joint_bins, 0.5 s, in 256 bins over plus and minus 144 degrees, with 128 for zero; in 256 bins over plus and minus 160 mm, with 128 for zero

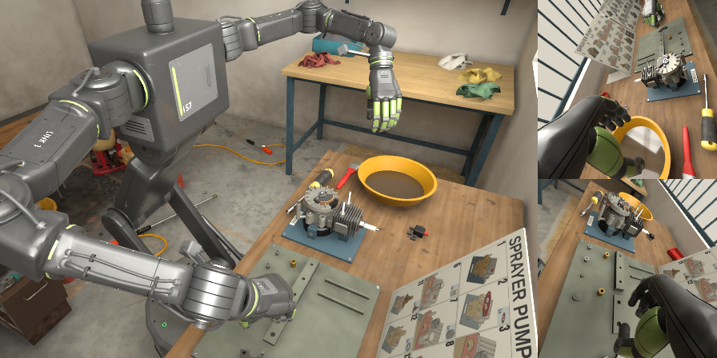R joints 84 71 -104 91 124 -49 -60, 447 -323 894, -6 3 -100, 43 90 0, 16, tips 17 25 107, 17 69 108, 7 44 75, -10 40 66, -21 39 59. L joints 101 64 -100 97 115 -57 -36, 490 251 1032, 0 0 -100, -46 89 0, 59, tips 14 -10 124, 21 -84 125, 4 -84 125, -13 -83 121, -28 -85 109. Torso joints 447. Base. Camera 627 -635 1476, -37 71 -60, 89 45 -2

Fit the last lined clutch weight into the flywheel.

120 123 132 110 136 113 97 43 128 128 128 128 128 128 128 128 128 128 128 128 128 128 128 128 128 128 128 128 128 128 155 128 128 128 128 128 128 128 128 128 128 128 128 128 128 128 128 128 128 128
